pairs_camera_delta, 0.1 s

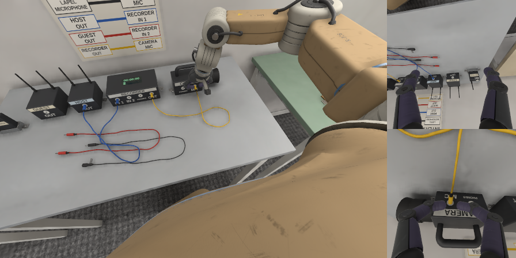R 13 -190 669, -13 14 98, -96 24 -16, 19, tips 0 -18 130, 0 17 131. L -558 121 307, -8 5 100, -99 13 -9, 126, tips 0 75 146, 0 -74 147. Base. Head -29 57. Camera 524, 0 -54 -84

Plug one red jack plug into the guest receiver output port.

R: position x=+10 y=+8 z=-25 rotation rx=+0.3 ry=-4.4 rz=-6.9 thumb thumb_x=+0 thumb_y=+0 thumb_z=+0 index index_x=+0 index_y=+1 index_z=+0 | L: position x=+0 y=+0 z=+0 | base forward=+0 left=+0 turn_left=+0.0
